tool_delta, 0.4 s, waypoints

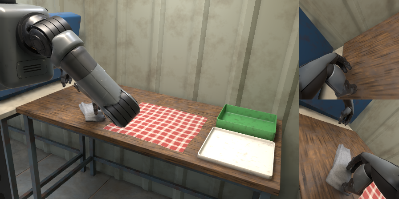R -224 532 1169, 0 100 0, -10 0 99, 41, tips 17 18 124, 26 76 124, 6 76 124, -15 76 121. L -437 495 1422, -1 100 -2, -8 -2 -100, 46, tips 17 -15 123, 26 -78 124, 6 -78 124, -15 -78 121. Base. Camera 587, 2 37 93, 100 -6 0

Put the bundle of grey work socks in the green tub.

R520558460501500473513t500493500i501506500m500507500r499507500 L500500500500500500501t500500500i500500500m500500500r500500500 B500500500
